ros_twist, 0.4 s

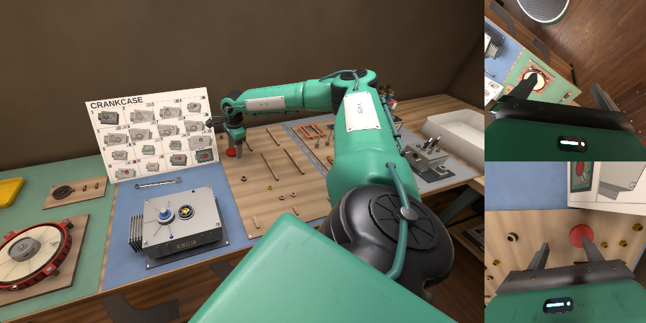R 575 -548 46, -1 1 -100, 93 -38 -1, 68. L 465 315 428, 0 0 -100, 0 100 0, 110. Base. Head -49 42. Camera 110 -63 598, 49 -55 -68, -75 -66 0

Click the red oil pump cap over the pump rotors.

right_twist: {linear: {x: 0.061, y: -0.050, z: -0.020}, angular: {x: -0.01, y: 0.00, z: 0.03}}
right_gripper: {position: 0.068}
left_twist: {linear: {x: 0.001, y: -0.001, z: 0.000}, angular: {x: 0.00, y: 0.00, z: 0.00}}
left_gripper: {position: 0.110}
cmd_vel: {linear: {x: 0.000, y: 0.000}, angular: {z: 0.000}}
head: {pan: 0.00, tilt: 0.00}
